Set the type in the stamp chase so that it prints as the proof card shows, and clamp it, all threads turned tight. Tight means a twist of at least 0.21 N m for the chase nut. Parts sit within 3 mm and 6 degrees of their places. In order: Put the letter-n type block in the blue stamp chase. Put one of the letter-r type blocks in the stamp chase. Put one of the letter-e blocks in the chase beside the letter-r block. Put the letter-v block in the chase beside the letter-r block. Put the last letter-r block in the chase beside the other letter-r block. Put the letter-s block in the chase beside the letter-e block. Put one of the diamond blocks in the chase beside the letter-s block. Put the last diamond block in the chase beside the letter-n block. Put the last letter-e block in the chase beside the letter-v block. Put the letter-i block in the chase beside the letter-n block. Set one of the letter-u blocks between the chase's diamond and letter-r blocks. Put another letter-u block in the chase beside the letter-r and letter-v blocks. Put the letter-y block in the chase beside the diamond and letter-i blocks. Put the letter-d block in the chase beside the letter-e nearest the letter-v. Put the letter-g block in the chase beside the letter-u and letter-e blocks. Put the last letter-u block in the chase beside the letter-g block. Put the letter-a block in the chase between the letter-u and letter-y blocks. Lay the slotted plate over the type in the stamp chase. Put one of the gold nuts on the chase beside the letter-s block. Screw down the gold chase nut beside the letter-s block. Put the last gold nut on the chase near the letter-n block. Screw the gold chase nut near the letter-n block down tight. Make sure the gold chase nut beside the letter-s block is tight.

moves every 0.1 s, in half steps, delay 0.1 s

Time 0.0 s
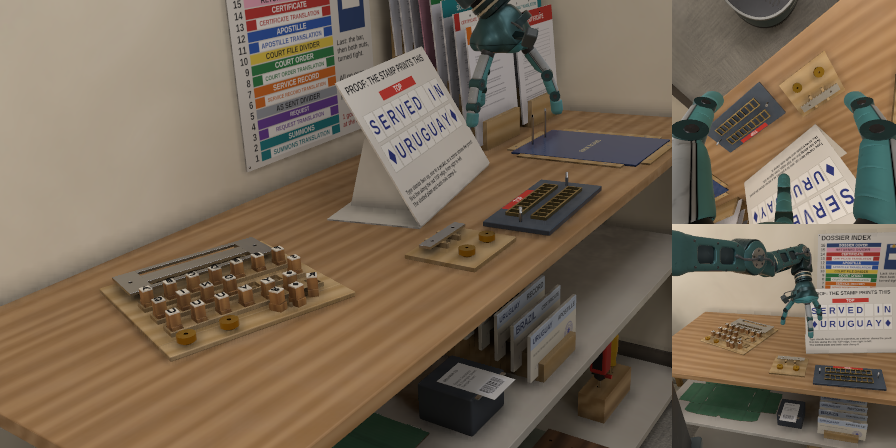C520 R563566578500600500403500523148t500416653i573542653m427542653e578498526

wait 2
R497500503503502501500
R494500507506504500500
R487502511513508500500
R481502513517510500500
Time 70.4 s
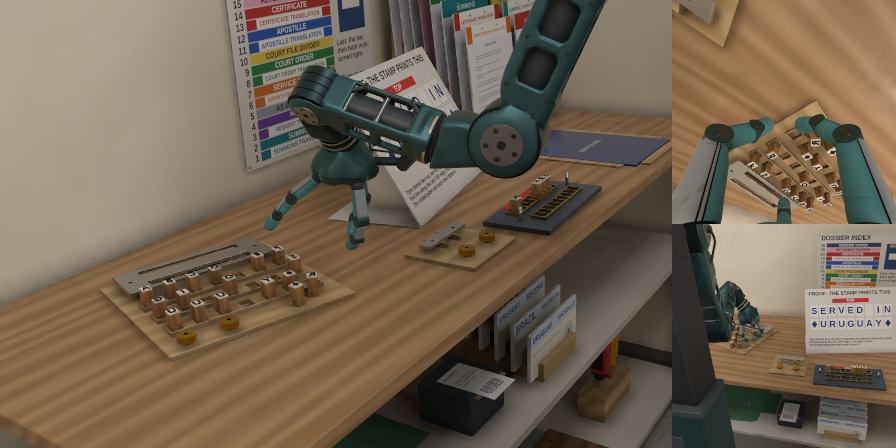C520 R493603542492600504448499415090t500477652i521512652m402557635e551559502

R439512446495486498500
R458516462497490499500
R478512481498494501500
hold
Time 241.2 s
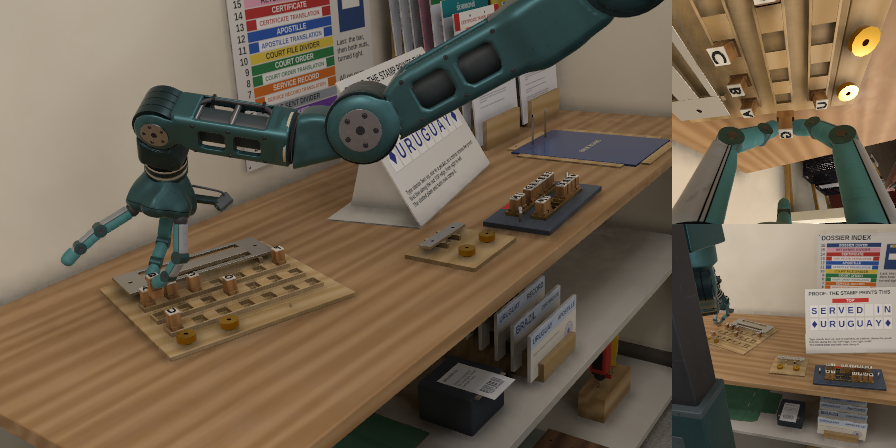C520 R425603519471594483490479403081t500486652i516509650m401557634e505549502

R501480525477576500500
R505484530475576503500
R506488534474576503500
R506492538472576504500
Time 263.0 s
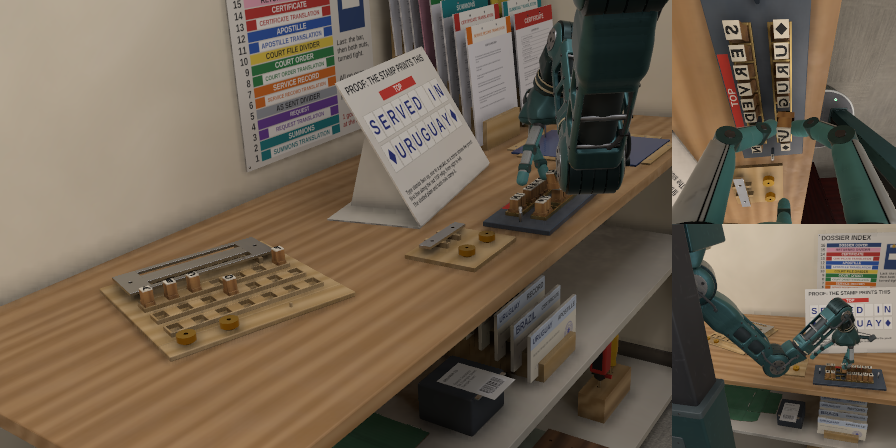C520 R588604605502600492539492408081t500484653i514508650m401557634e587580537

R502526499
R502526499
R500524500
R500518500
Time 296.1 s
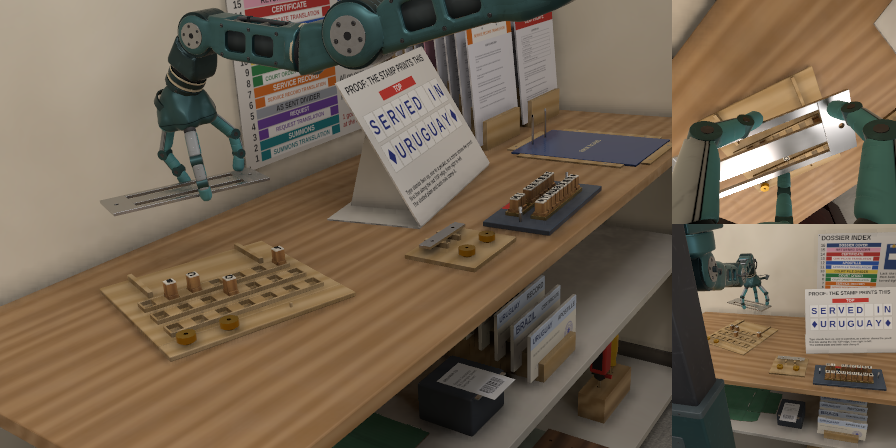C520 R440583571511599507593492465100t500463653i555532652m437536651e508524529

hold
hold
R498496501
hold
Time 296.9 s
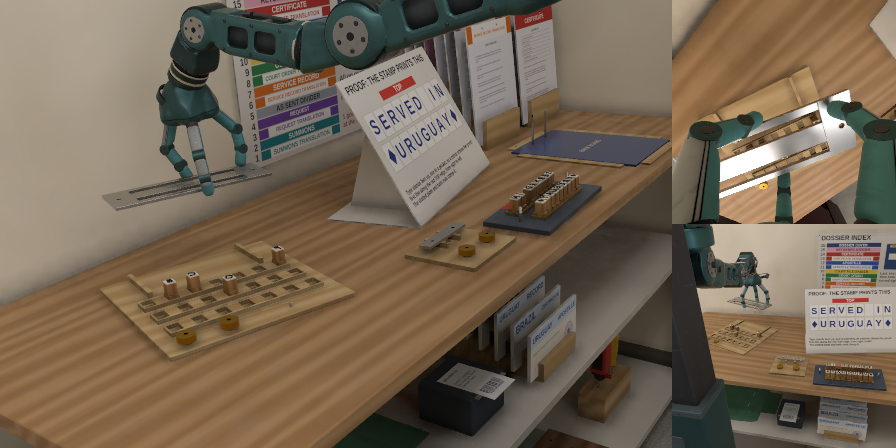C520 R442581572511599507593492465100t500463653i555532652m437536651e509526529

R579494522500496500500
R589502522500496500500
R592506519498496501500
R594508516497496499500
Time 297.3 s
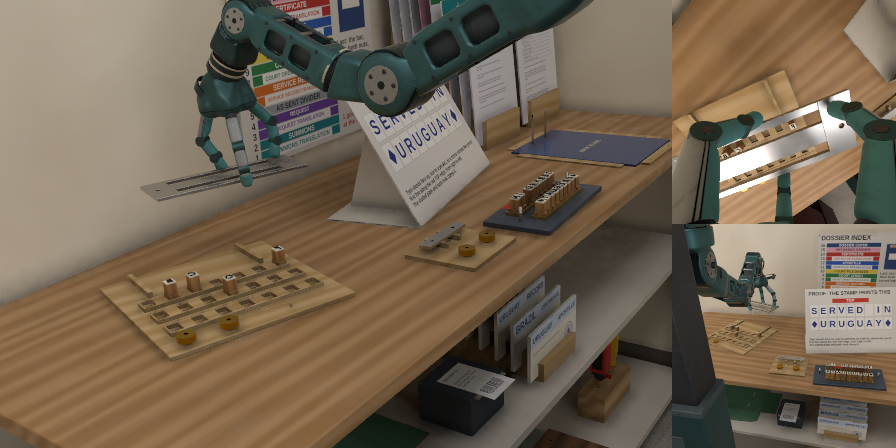C520 R458581576510599508594493467100t500463653i555532652m437536651e519543530

R593508514499496498500
R592510513499494498500
R593510510
R592510506498496501500
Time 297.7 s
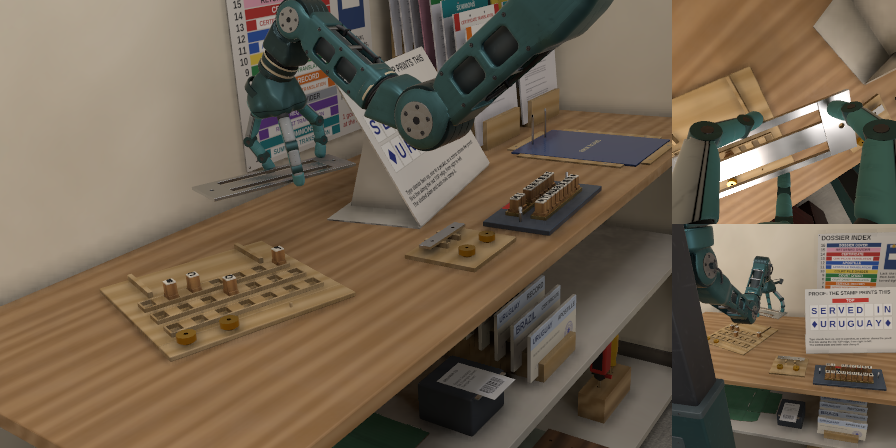C520 R480583578510599508595493471100t500463653i555532652m437536651e534558531

R591510504498494501500
R593510504499494498500
R593510504499494498500
R592510502499494498500
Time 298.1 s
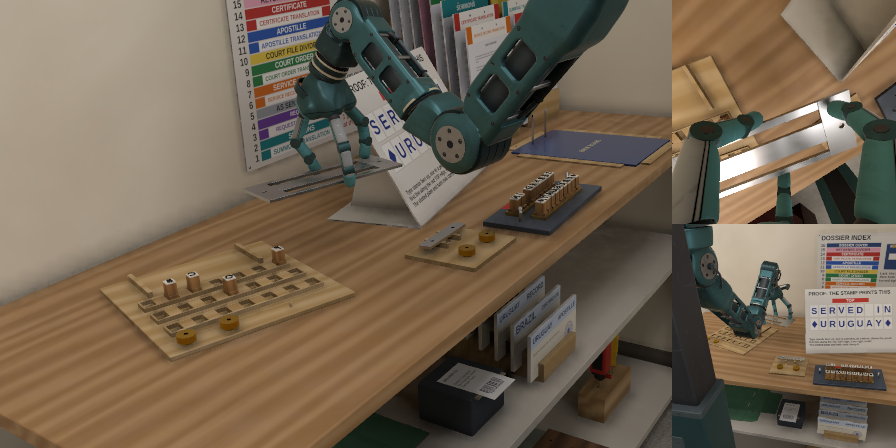C520 R497585578509599508596493474100t500463653i555532652m437536651e543565530

R591510504498494501500
R592512506498492501500
R593512510499492498500
R592512517499492498500
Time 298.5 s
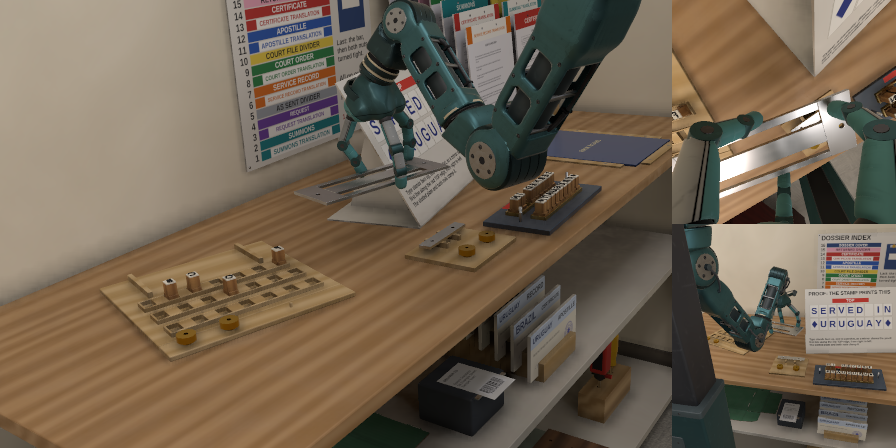C520 R518588579508599509598494480100t500463653i555532652m437536651e557572528

R588514525498492501500
R584514535498492501500
R580514543500492500500
R575512551499492498500
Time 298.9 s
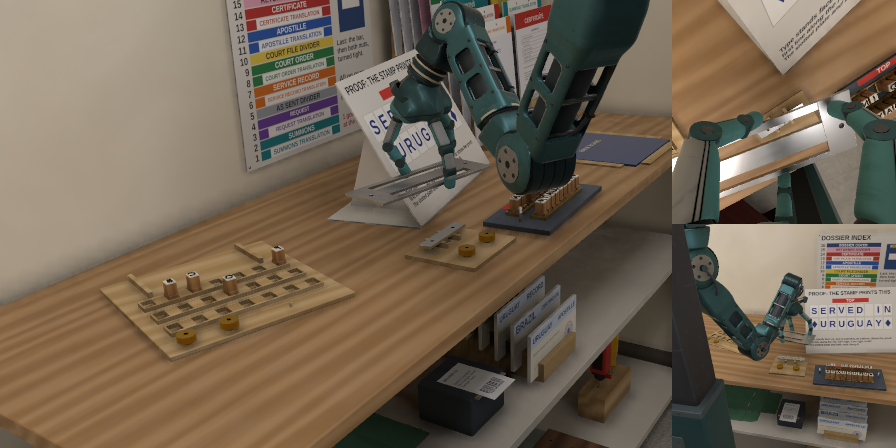C520 R536591585507599509599494486100t500463653i555532652m437536651e567574529

R571512559499492498500
R568512562500492500500
R568510562500492500500
R568510562500494500500
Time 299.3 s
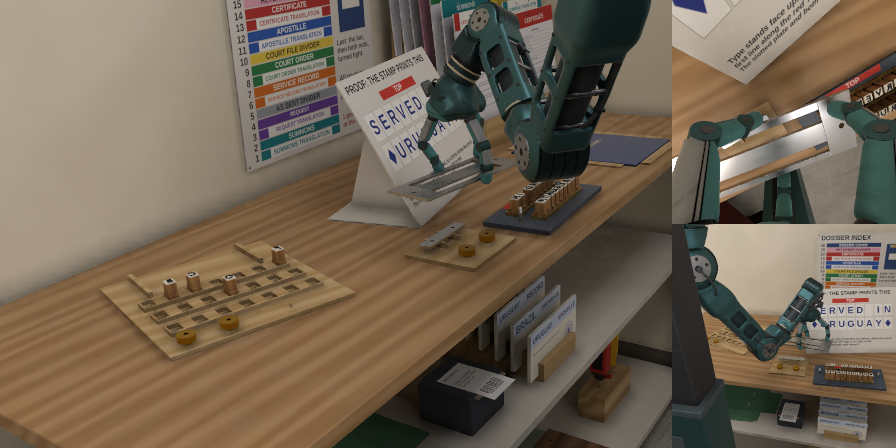C520 R549594596507599510599494492100t500463653i555532652m437536651e572572534

R568510562500494500500
R569510560500494500500
R570508557500494500500
R573508554502496499500
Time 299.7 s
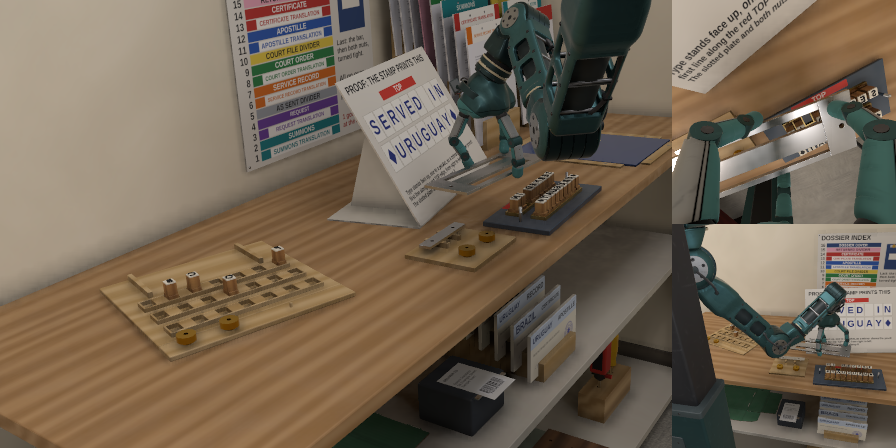C520 R566597610506599510600494497100t500463653i555532652m437536651e580566544

R576510550502496499500
R578512548500496500500
R576514544500496500500
R569516536
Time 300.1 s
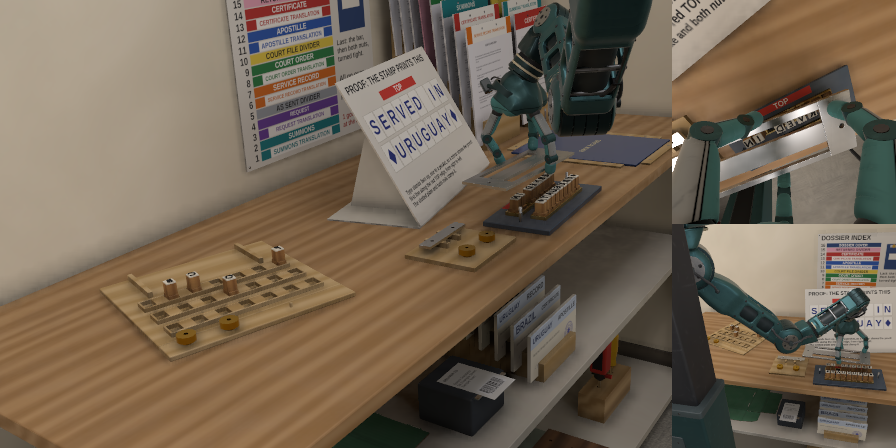C520 R582599620506599510600494500100t500463653i555532652m437536651e588559551

R557520528502498499500
R539522518
R523520511500498500500
R510510505
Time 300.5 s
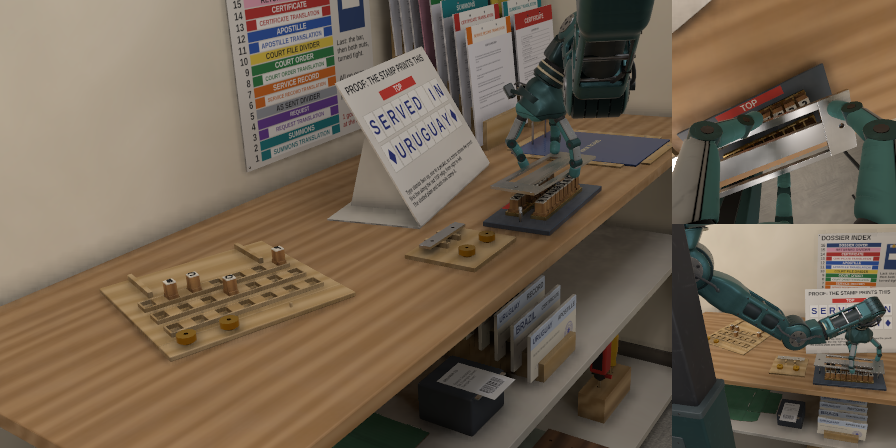C520 R591604624506599511600494501100t500463653i555532652m437536651e592556553

hold
hold
R495502498507496508500
R493504498514490516500
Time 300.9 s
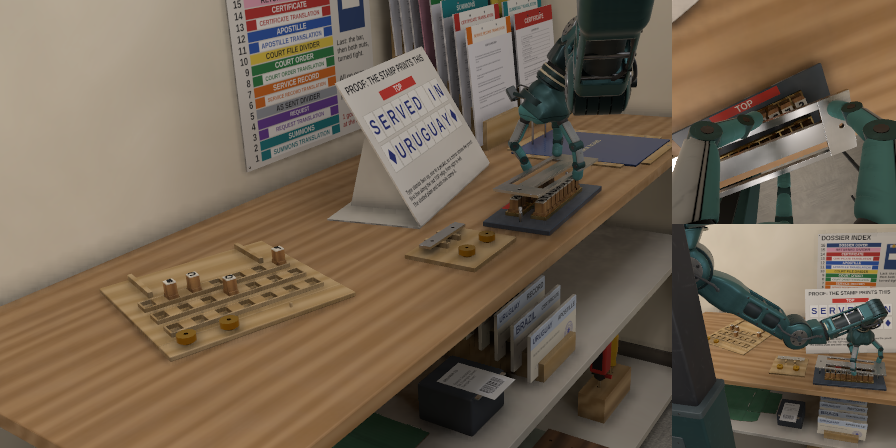C520 R592605624505599511600495502100t500463653i555532652m437536651e593555554

R495506498515490518500
R497502499512492515500
hold
hold
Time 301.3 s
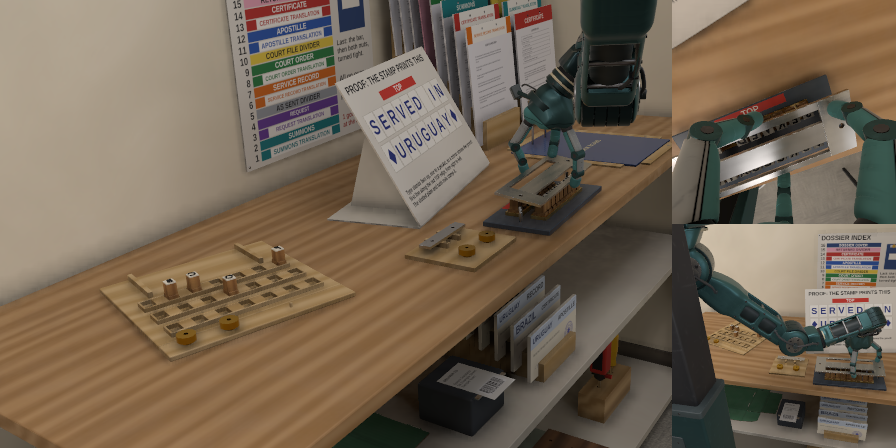C520 R590606624493597521600505508100t500463653i555532652m437537651e595558550

hold
R501502497498500501500
R503506497499500503500
R504508499
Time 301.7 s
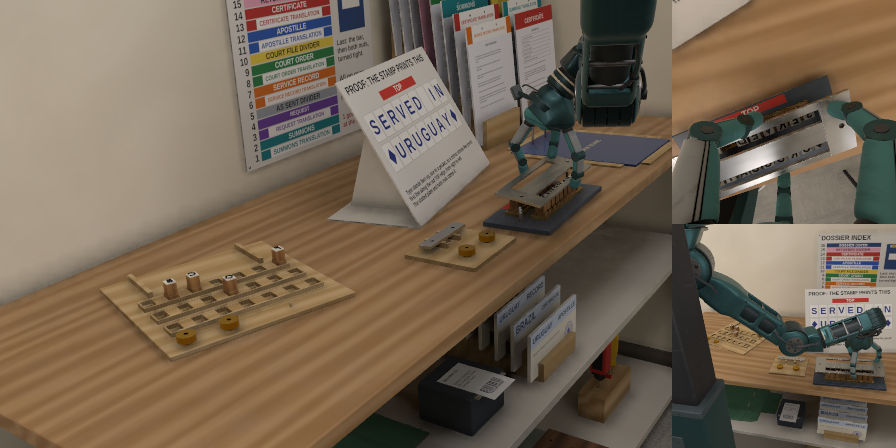C520 R590606624493597521599506508100t500463653i555532652m437537651e596558550

R502506499
R500504500
R497502499
R496500500
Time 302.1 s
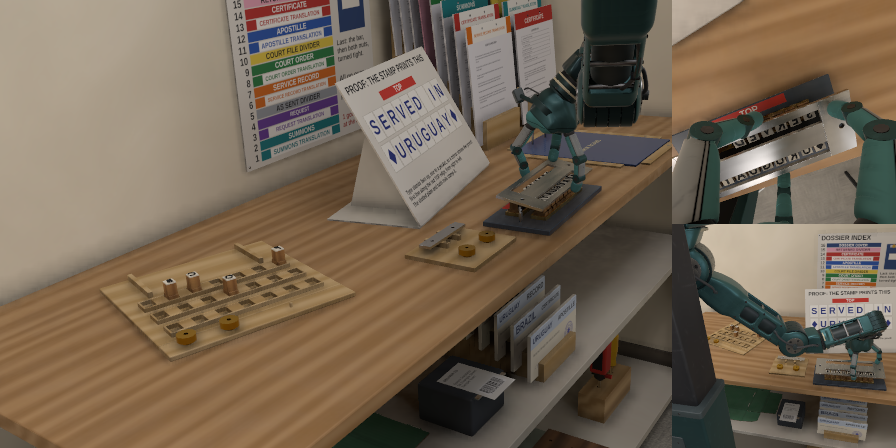C520 R591608624492597521599506508100t500463653i555532652m437537651e596558550

R496500501
hold
R498502501
R500502500
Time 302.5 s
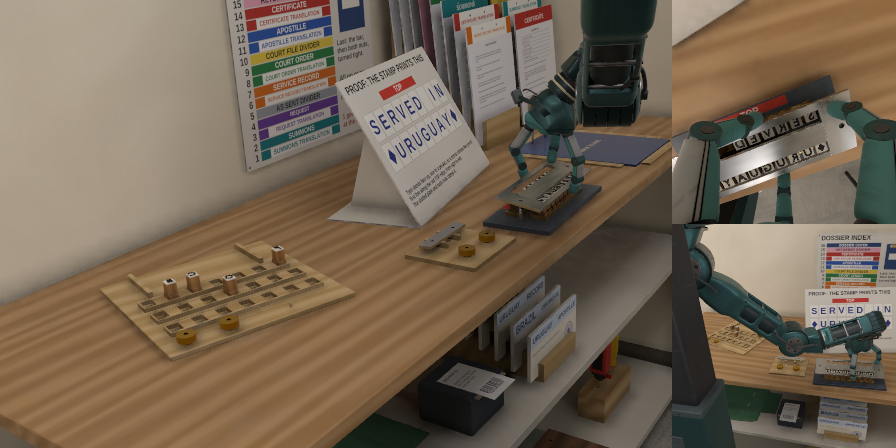C520 R590608624492597521599506508100t500463653i555532652m437537651e596558550

R500504500
R501502497
hold
R501498497
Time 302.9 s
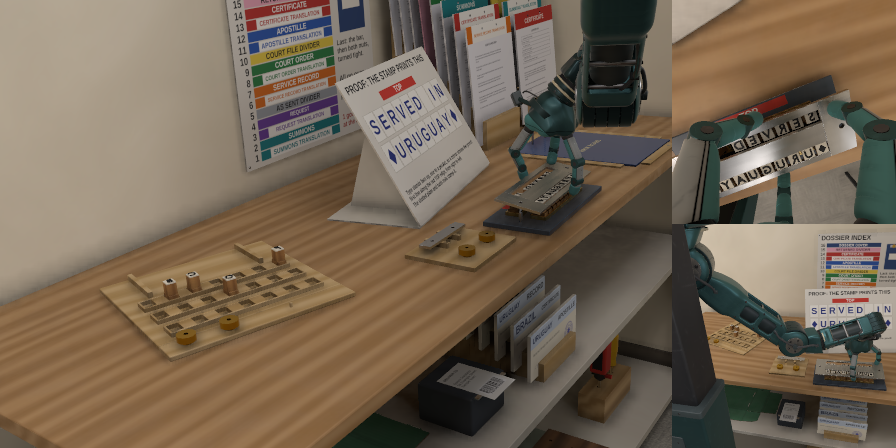C520 R590609624492597521599506508100t500463653i555532652m437537651e596558550

hold
hold
hold
R500500500
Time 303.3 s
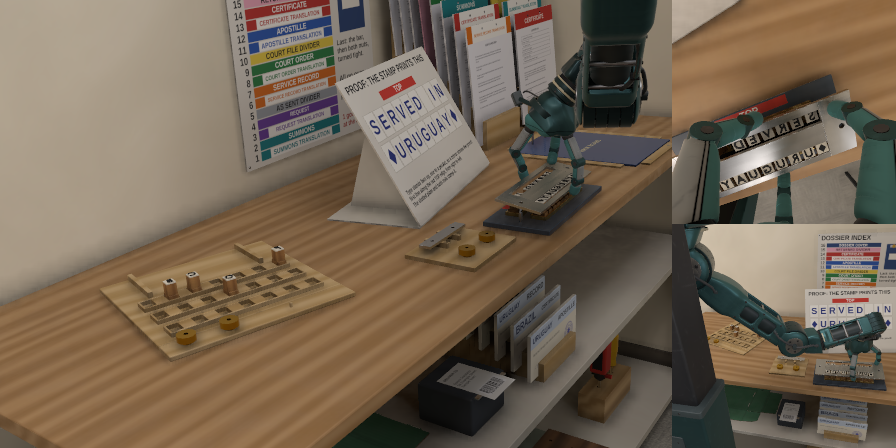C520 R590609624492597521599506508100t500463653i555532652m437537651e596559550

R500504500497500499500
R500504500
R500502500
R498500501
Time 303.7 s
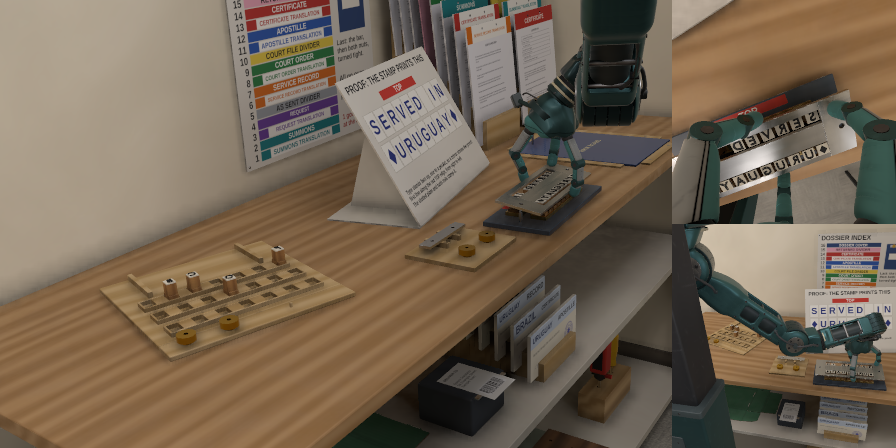C520 R590610624492598520599506508100t500463653i555532652m437537651e596558550

hold
R498500501
hold
R500502500
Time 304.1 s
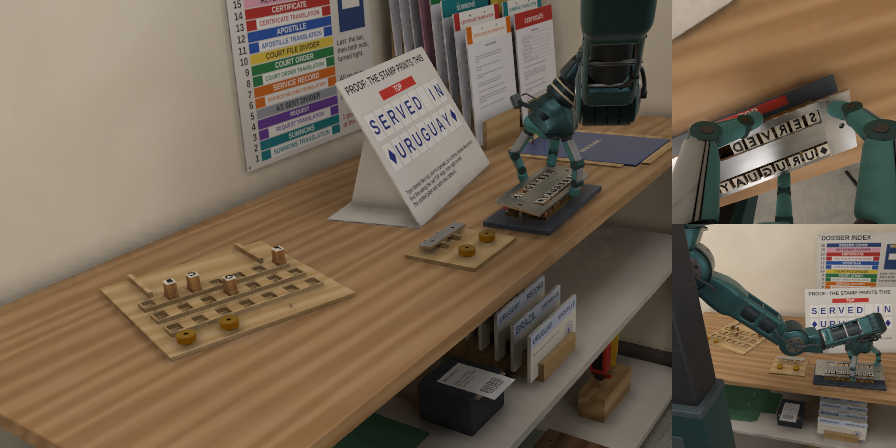C520 R590611624492598520599506508100t500463653i556532652m437537651e596558550

R500504500499500498500
R498504501495500491500
R496502501490500485500
R496502501487500481500
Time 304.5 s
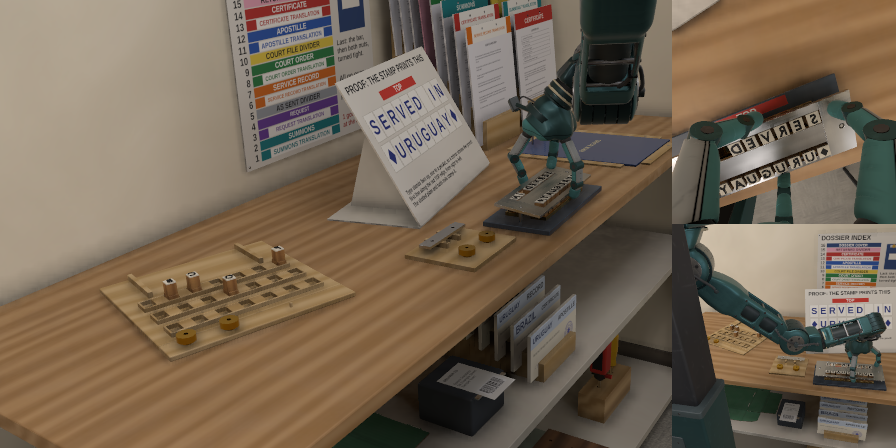C520 R590611625496598518600502508100t500463653i556532652m437537651e595558551

R496504501487500481500
R498500501491500488500
hold
R501498497499500498500
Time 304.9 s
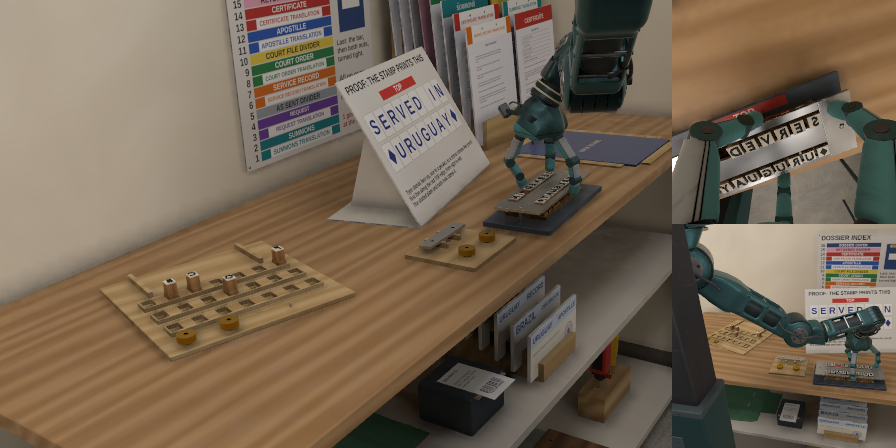C520 R590612625506599511599493508100t500463653i556532652m437537651e592554555

hold
hold
R498498501
R498500501
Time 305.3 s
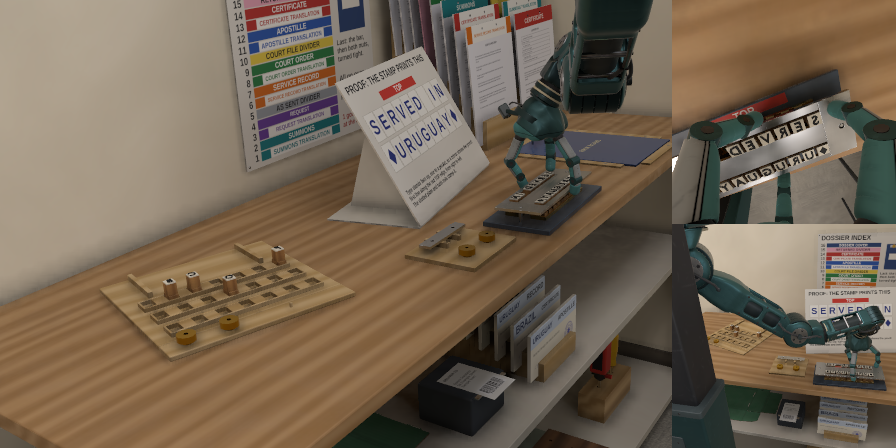C520 R590612625507599511599492508100t500463653i556532652m437537651e592554555

R500504500
R500508500
R500510500
R500508500
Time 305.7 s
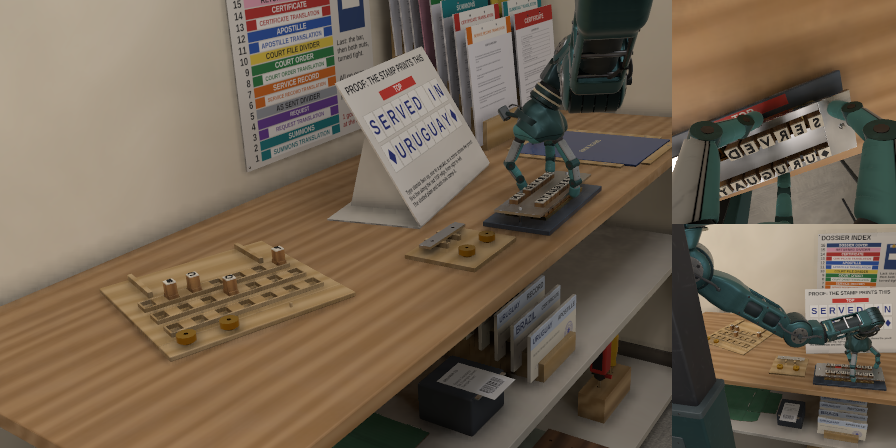C520 R590614625507599511599492508100t500463653i556532652m437537651e592554555

R500506500
hold
hold
Rt500494500i501501501m497502501
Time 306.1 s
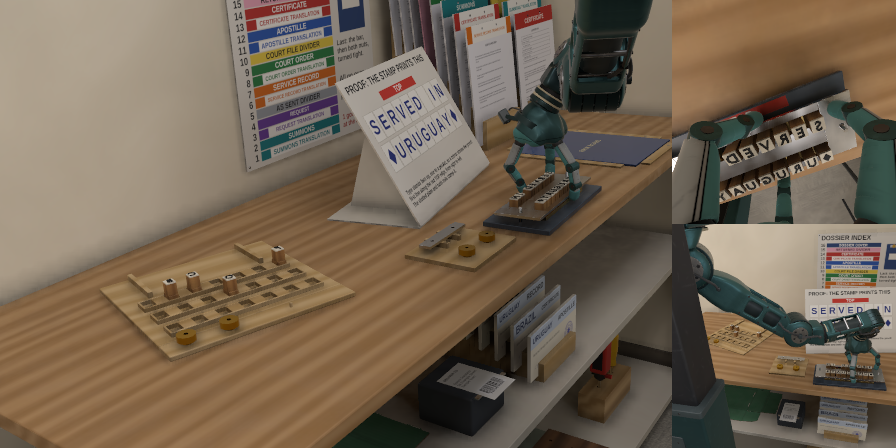C520 R590615625507599511599492508100t500463653i556532652m437537651e592554555

Rt500481500m499500502
Rt500481500m501499503
R499500498t500484499m501499502
Rt500500499m499501502
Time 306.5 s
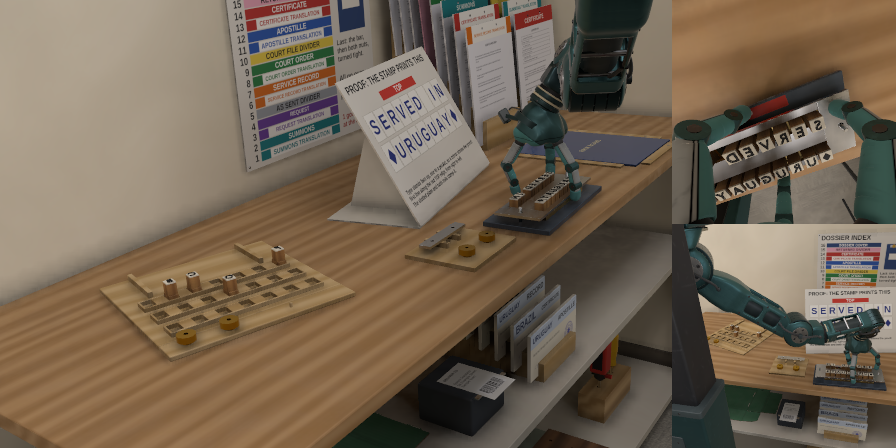C520 R590615625507599511599492508114t500446653i557533653m435537653e592553555

Rt500506500m495503500
Rt500508501m492505498
Rm492504497
Rt500502500i499500499
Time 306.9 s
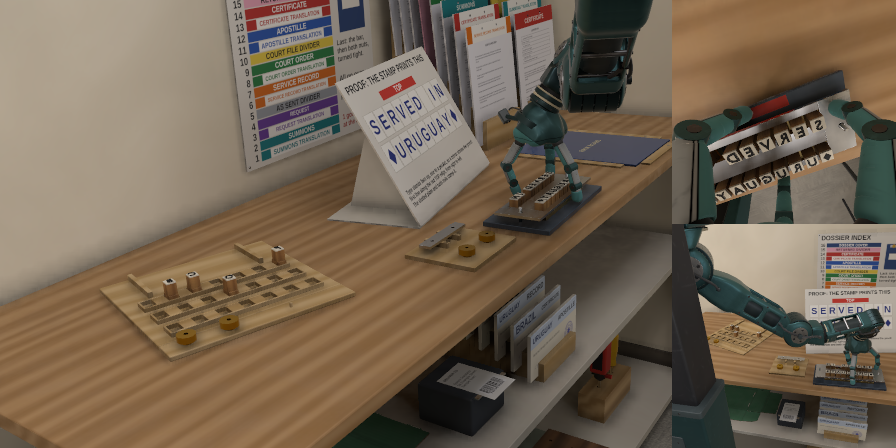C520 R590615625507599511599492508116t500451653i557533653m428542652e592554555

hold
hold
hold
R500490500t500501500i501500501
R500480500m500500501
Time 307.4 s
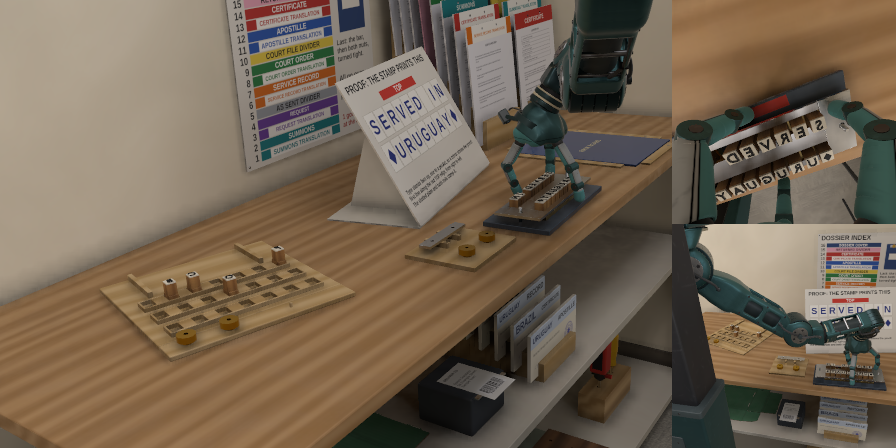C520 R590615625507599510599492508116t500451653i556532652m426543651e592554555

R500468500
R500462500
R500464500
R500470500
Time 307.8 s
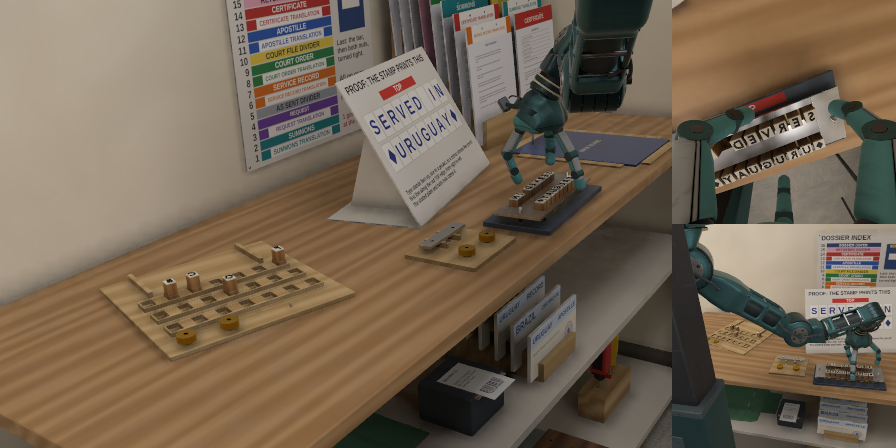C520 R590607625507599511599492508117t500452653i557533653m425543652e592554555

R500482500
hold
hold
hold
R483496483t500489500i496498500m506496501
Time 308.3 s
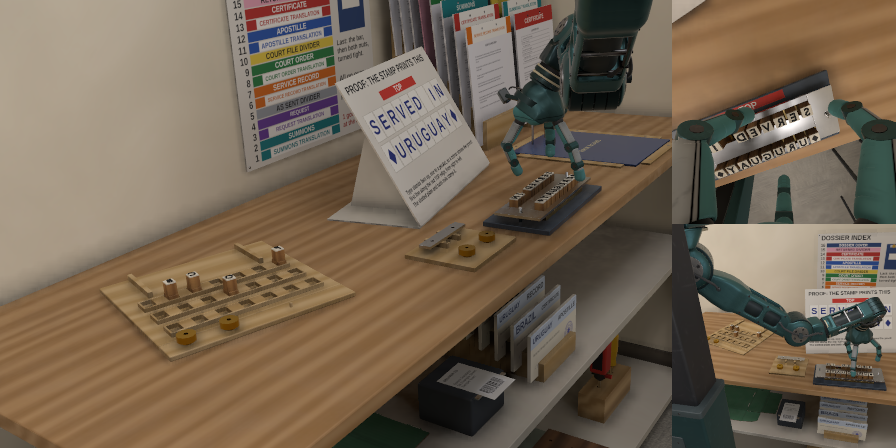C520 R590605625507599511599492508117t500452653i557533653m426543652e592553555

R461490465t500495500i491495500m511494501
R439492446501498502500i490494500m510494500
R426496434i490494499m508495499
R419500426503500501500i490494500m508495499
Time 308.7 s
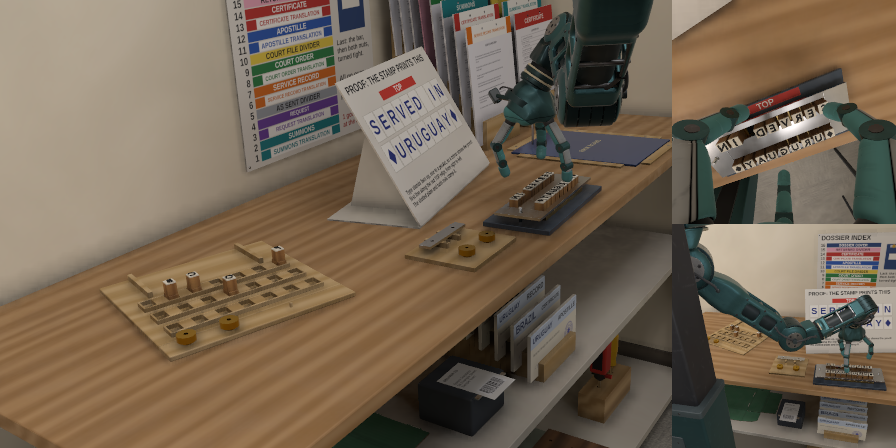C520 R583604619507599511599493509107t500446653i550529653m435537653e588560550

R419500426503500501500i490494500m509495500
R419502426t500502500i490494500m510494500
R419502426501498504500t500504500i490494500m510494500
R420502428t500505500i490494500m510494500
